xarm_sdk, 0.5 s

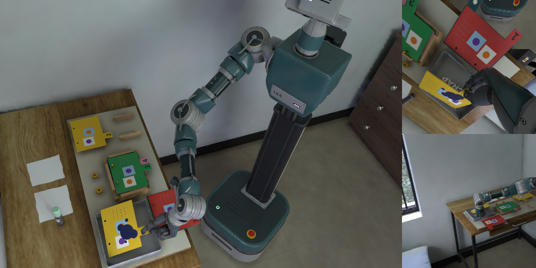R 662 -100 830, 74 -51 -44, -48 7 -88, 0, tips 15 42 124, 25 53 125, 6 53 125, -10 43 56, -22 42 51. Base. Camera 1039 299 2010, -54 -35 -77, -64 76 10
arm.set_servo_cartesian([661.8, -100.4, 829.9, -116.7, -11.0, -118.8])
arm.set_gripper_position(0)
arm.move_thumb(15.1, 42.0, 124.1)
arm.move_index(24.5, 53.3, 124.7)
arm.move_middle(6.3, 52.9, 125.4)
arm.move_ring(-9.9, 42.6, 55.6)
arm.move_little(-21.7, 41.8, 51.1)
base.move(0.0, 0.0, 0.0)

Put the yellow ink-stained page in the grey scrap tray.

arm.set_servo_cartesian([664.5, -101.1, 816.4, -136.6, -11.0, -118.9])
arm.move_thumb(18.0, 80.7, 101.2)
arm.move_index(18.8, 34.9, 115.3)
arm.move_middle(4.7, 34.0, 114.3)
arm.move_ring(-10.0, 42.9, 55.2)
arm.move_little(-21.3, 41.8, 51.2)
